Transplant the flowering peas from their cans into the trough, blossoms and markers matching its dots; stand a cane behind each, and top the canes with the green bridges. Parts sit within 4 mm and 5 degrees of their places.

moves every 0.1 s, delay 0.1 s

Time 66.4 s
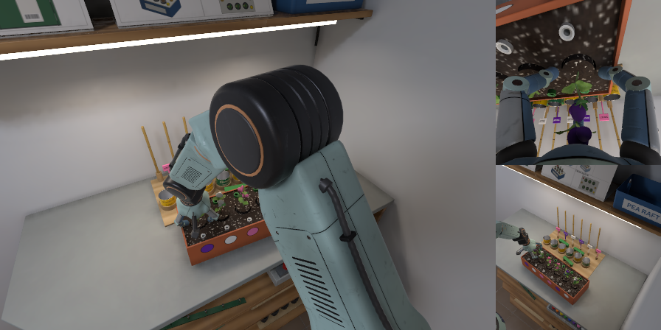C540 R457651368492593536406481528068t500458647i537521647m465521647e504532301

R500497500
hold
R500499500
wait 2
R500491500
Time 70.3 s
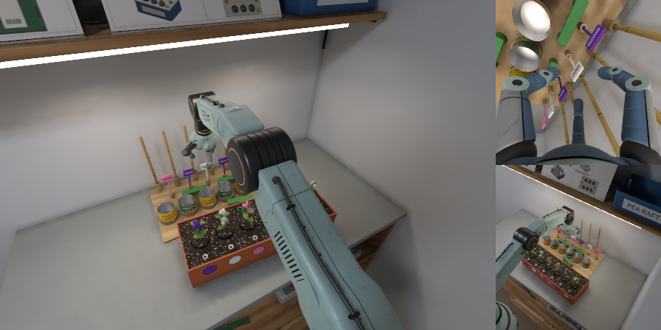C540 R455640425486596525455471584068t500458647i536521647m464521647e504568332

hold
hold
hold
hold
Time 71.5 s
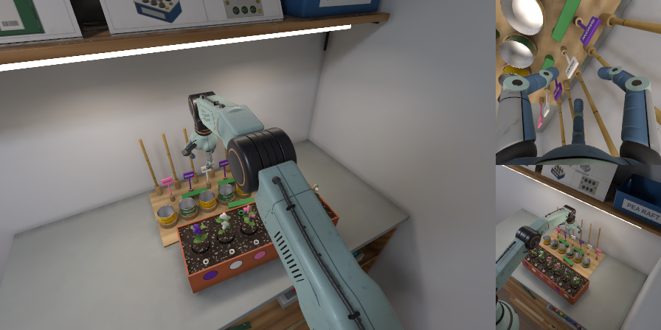C540 R455639426486596526455471584068t500458647i536521647m464521647e503568333

hold
R500508501t500512500i490494500m510494500
R500516503
R500521503t500512500i489494500m510494500
R500521502t500508500i492495500m507496500
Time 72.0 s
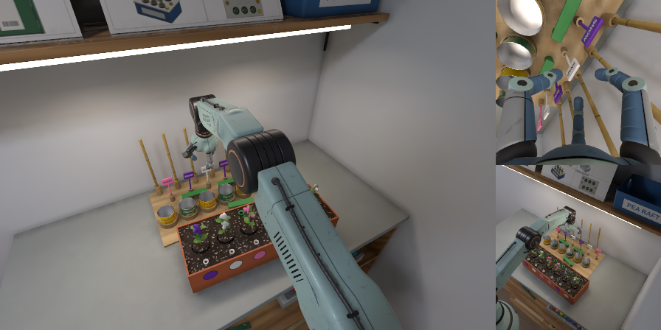C540 R455643427486596526455471584052t500467647i530518647m471517647e503570334

R500519501t500504499i495497499m505497499
R500516500t500504500i496497500m504498500
R500510500t500502499i497498499m502498499
Rt500505499i494496498m506496498
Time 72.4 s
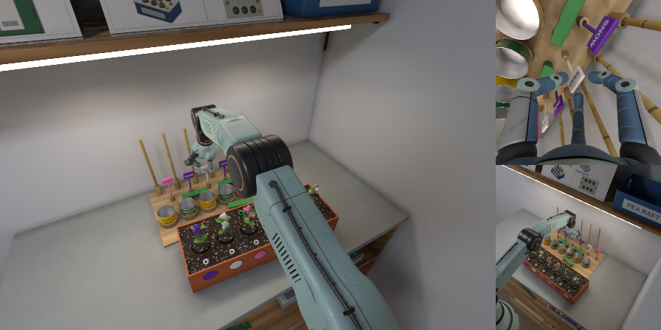C540 R455651427486596526455471584036t500474646i523513646m478513646e503573335

Rt500501500i498499500m502499500
Rt500504499i495497498m505497498
Rt500500501i500500501m499500500
Rt500503501i498499501m502499501
Rt500503501i498499502
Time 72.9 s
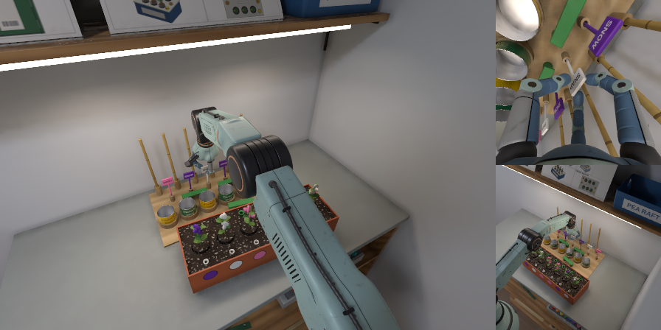C540 R455652427486596526455471584025t500479646i517510645m482510645e503574335

Rt500505500
Rt500505500i495497500m504498500
Rt500505500i495497499m504498500
Rt500505500i495497499m504498500
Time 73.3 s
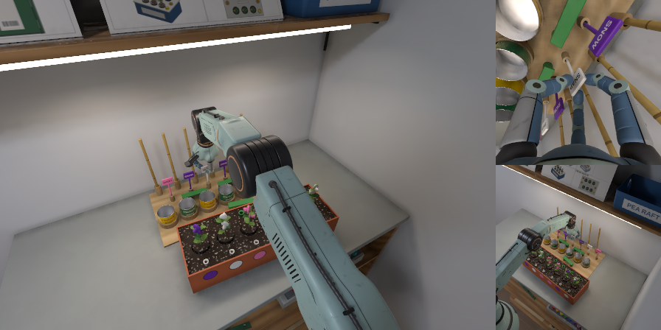C540 R455652427486596526455471584020t500483647i515509647m483510646e503574335

Rt500505500i495497500m504498500
Rt500501500m504497500
Rt500499500i501500500m504497500
Rm505496499
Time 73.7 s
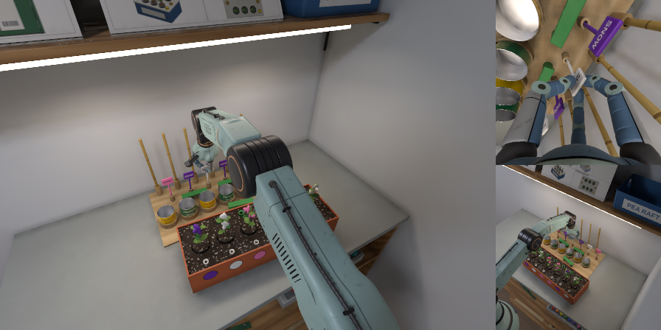C540 R455652427486596526455471584011t500487647i511507647m487508647e503574335

Rm505496499
Rm505496499
Rt500501499m505497500
Rt500504498i497498498m502498498
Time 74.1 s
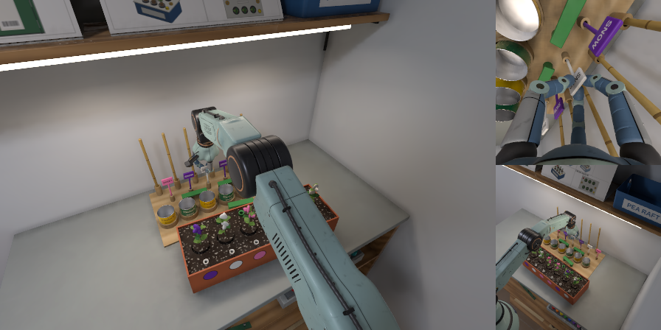C540 R455652427486596526455471584010t500485647i512507647m492505647e503574335

Rt500508497i493496496m505496496
Rt500510495i489494494m508494493
Rt500510495i491494495m509493493
Rt500509496i492494495m509493494
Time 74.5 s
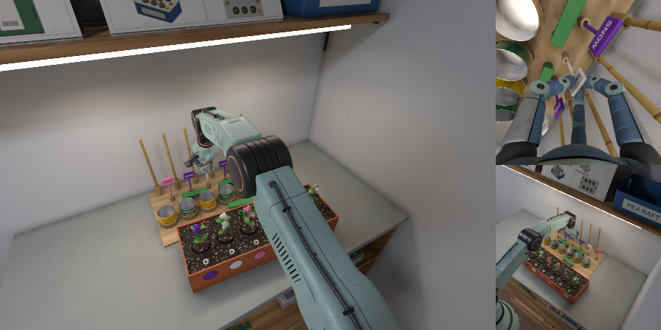C540 R455652427486596526455471584005t500487646i508506645m494505646e503574335

hold
hold
R500492500
R500483500
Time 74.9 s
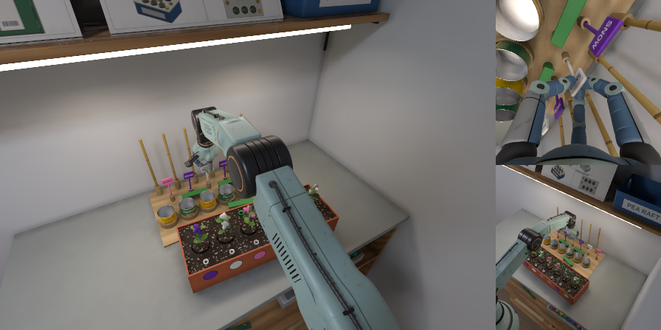C540 R455652427486596526455471584004t500487646i508506645m494505646e503574335

R500476501
R500473501
R500471499499500500500
R502470494
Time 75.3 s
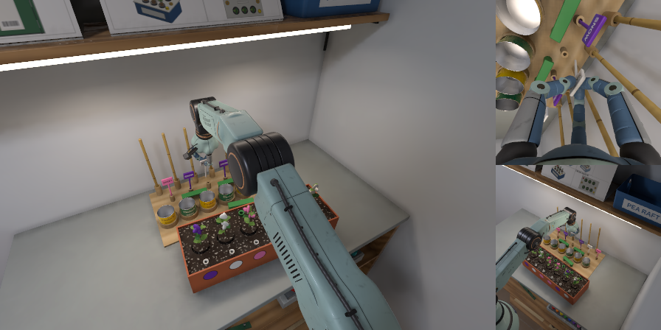C540 R455642427486596526455471584003t500487646i507505644m495505645e503571334

R508471482498501499500
R513472469497501498500
R517474460497501499500
R519476456498501499500
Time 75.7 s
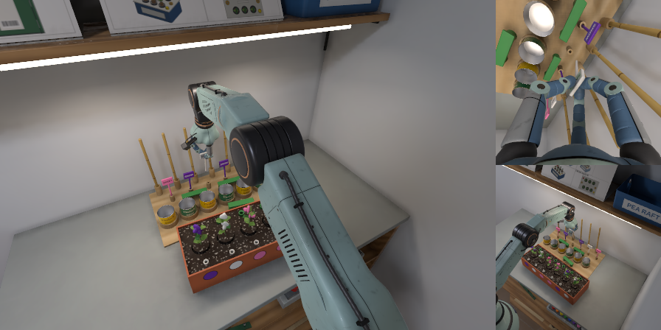C540 R458630420487596523455474585003t500487646i507505644m495504645e506558328

R520477455497501499500
R519479455497501498500
R519479455497501498500
R519479454496501498500
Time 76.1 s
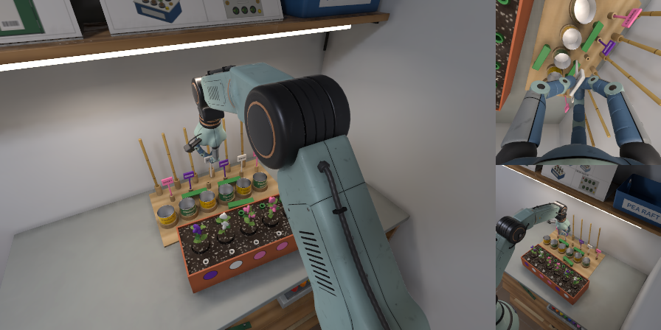C540 R467620400489597521456476587003t500487646i507505644m495504645e513536313

R520478454496501499500
R520479454496501499500
R519479455496501498500
R519479456497501498500
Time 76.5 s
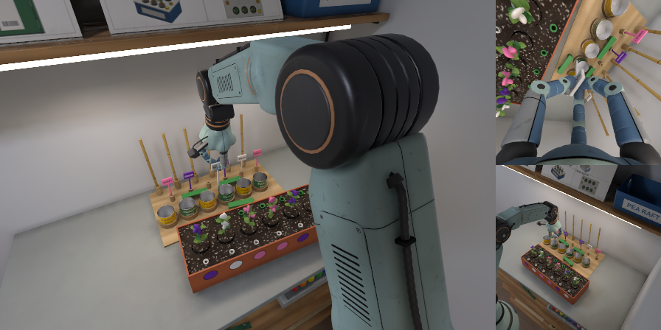C540 R476610380491598517457481588003t500487646i507505644m495504645e521523296

R519479455497501498500
R519480455496501498500
R518487454496502498500
R516498456495502498500
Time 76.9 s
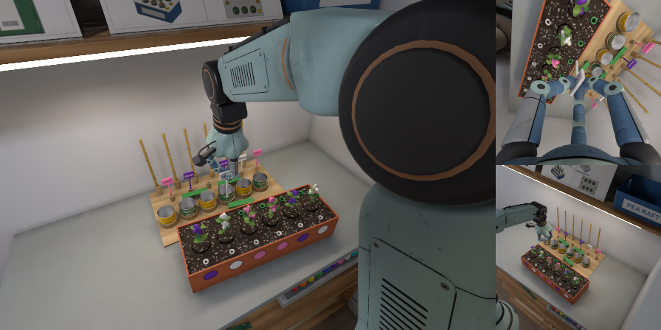C540 R485601360493599514458485589003t500487646i507505644m495504645e529515279

R511515462495501498500
R506532472496501498500m507495495
R501542484496501498500
R497543493497501499500
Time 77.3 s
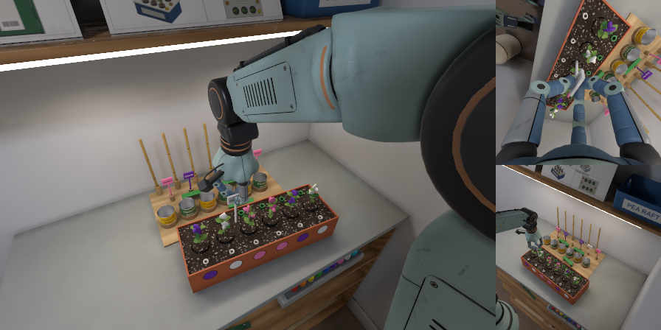C540 R490607344496600508459491591003t500487646i507505644m495504645e534513269

R496535497497501499500
R497522498
R499510499
hold
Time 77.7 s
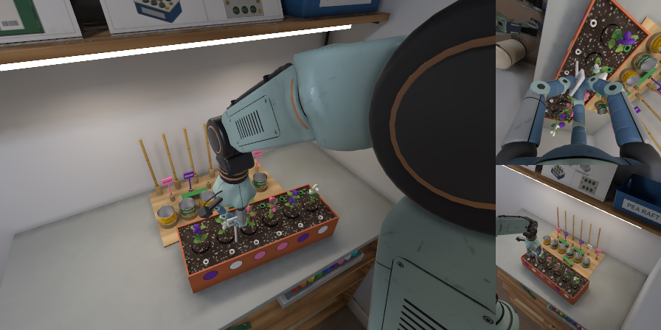C540 R489622341498600504460495592003t500487646i507505644m495505645e530514275

hold
hold
hold
R494504499498499500500
R490509497495498499500
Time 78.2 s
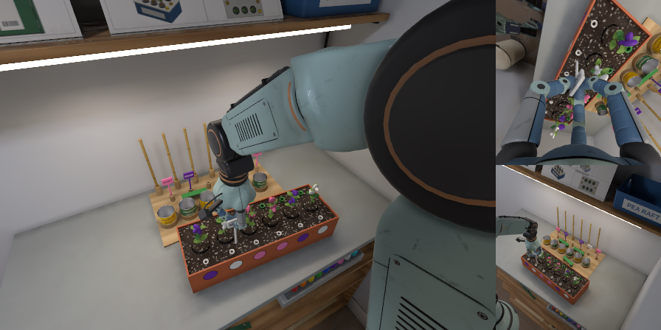C540 R489623341498600504460495592003t500487646i507505644m495505645e530514276

R491513498496498499500
R495514500
R498516499499500500500
R500517499
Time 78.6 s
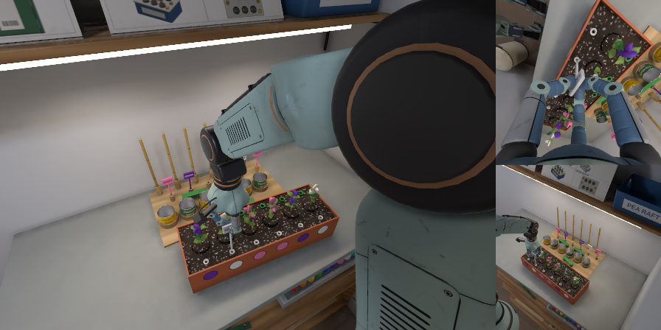C540 R486628340499600500458500591003t500487646i507505644m495505645e527516280

R500521500
R500525500
R500527500t500510495m506495496
R500525500
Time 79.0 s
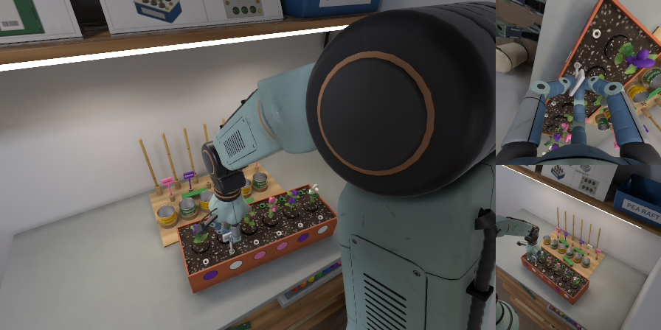C540 R486637340499600499458501591003t500487646i507505644m495505645e523518285

R500520500
R500513500
R500507500
hold
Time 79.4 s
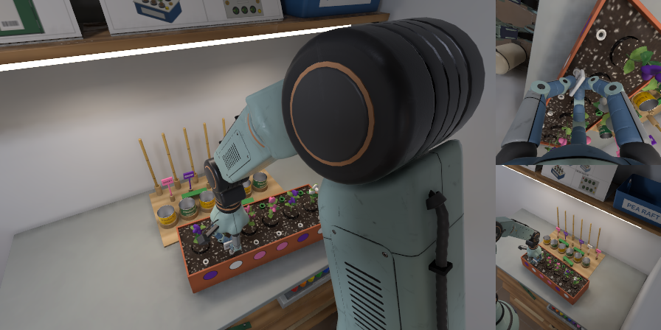C540 R486646340499600499458501591003t500487646i507505644m495505645e520521290

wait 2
Rt500505498i497497498m503497498
Rt500501500i499500500m501500500
Rt500498500i502501500m498501500
Rt500496500i503502500m497502500
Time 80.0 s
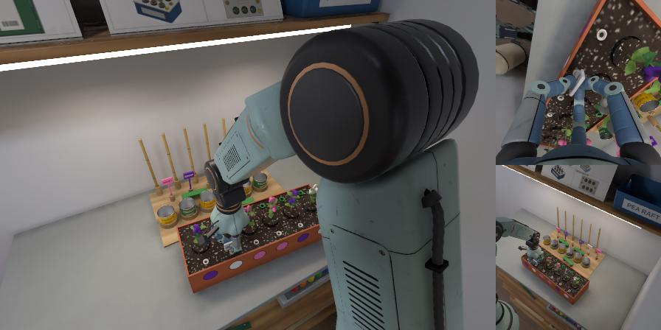C540 R486646340499600499458500591004t500487647i507506644m494505645e520521290

Rt500497499
Ri501500500m498501500
Ri503500501m495502501
Ri504501502m495502501
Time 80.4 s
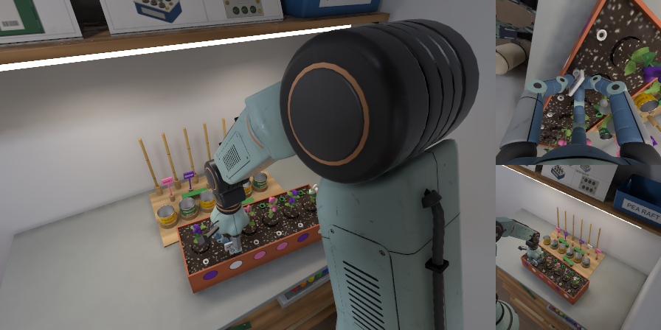C540 R486646340499600499458500591010t500483646i510507644m492507645e520521290

Rm495501501
Ri503501501
hold
hold
